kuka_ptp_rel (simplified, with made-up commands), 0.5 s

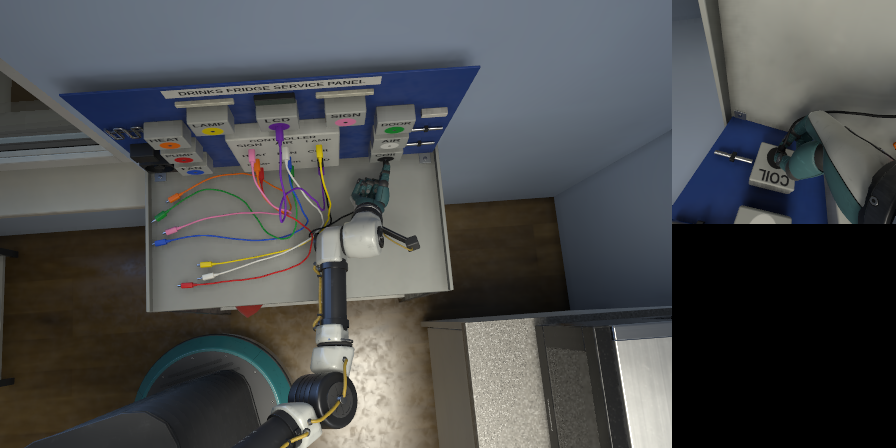R joints 6 48 67 32 -34 -150, 471 -705 87, 82 -56 -9, -1 14 -99, 0, tips 16 40 123, 16 61 126, 7 45 63, -10 43 56, -22 42 51. Torso joints 440. Base. Camera 184 -498 1270, 17 -5 -98, -30 -95 0

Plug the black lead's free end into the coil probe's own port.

PTP_REL {A1 1.36, A2 -0.17, A3 -2.04, A4 3.00, A5 1.25, A6 -4.16}
